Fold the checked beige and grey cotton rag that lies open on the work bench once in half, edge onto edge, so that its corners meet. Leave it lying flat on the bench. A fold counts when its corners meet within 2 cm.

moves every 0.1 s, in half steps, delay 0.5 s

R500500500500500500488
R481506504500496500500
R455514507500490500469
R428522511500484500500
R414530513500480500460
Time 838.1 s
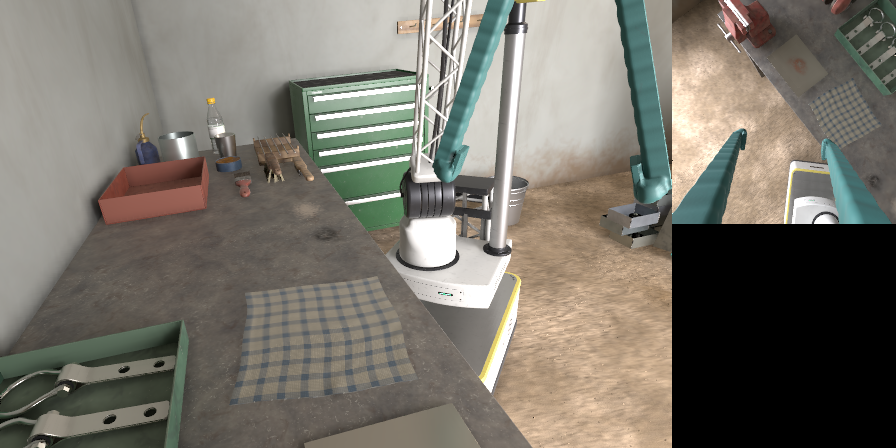C524 R558546372500600500414500551190e561455499

R404534514500478500460
R402536514500478502460
R402538514500478504460
R404540516500478504460
R406542516500476504460
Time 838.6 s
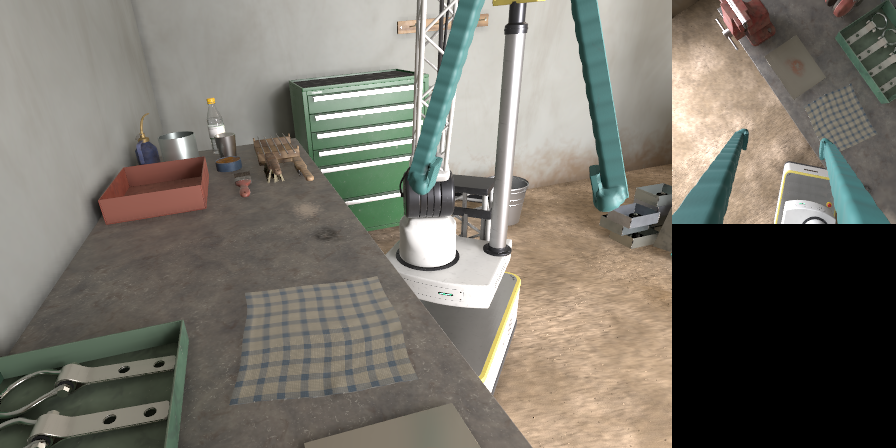C524 R547549373500600500410500543177e558454501

R408546514500476504463
R410550513500478504500
R412554513500478504500
R414558513500478504500
R418564513500478504500
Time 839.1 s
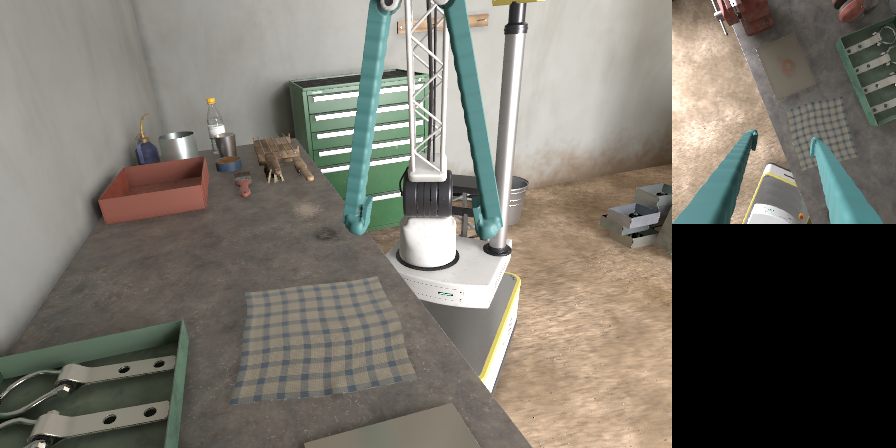C524 R521560377502600500403501523133e549454503

R428572511500480504500
R441578510500482504500
R459576508500488504500
R477566504
R492542501500498502500
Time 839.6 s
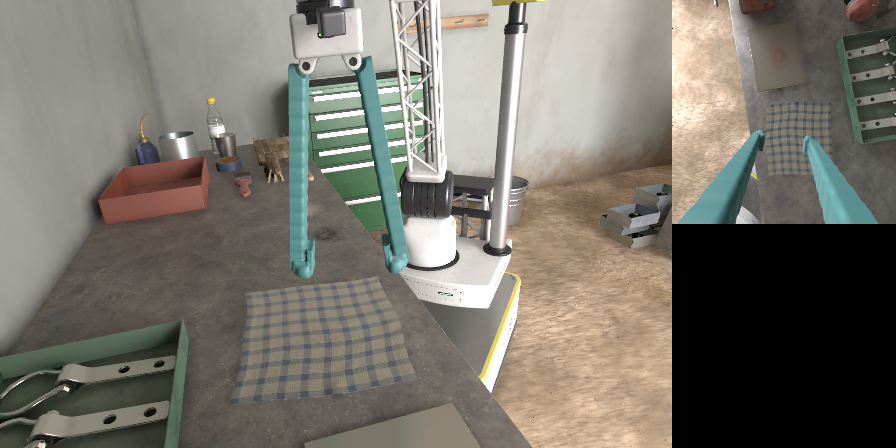C524 R497574381501600500400501502100e541455502

R498516502
R500502500
hold
R500500500
R500500500
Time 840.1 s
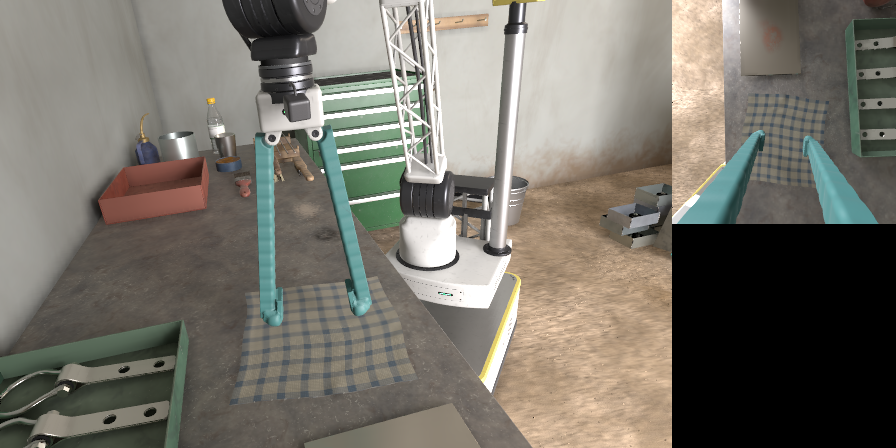C524 R486593383501600500400501491100e534458499

R500506500
R500510500
R500510500
R500510500
R500510500
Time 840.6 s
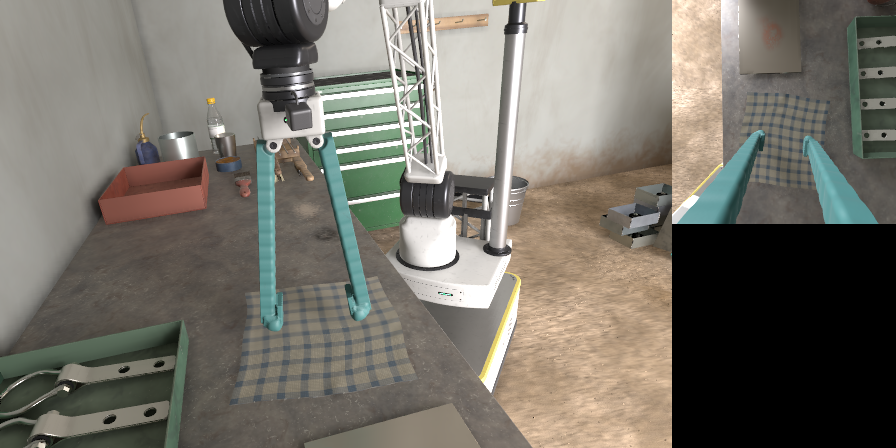C524 R486595383500600500400500490100e534458498

R500510502
R500510502
R500510500
R500510500
R500510500
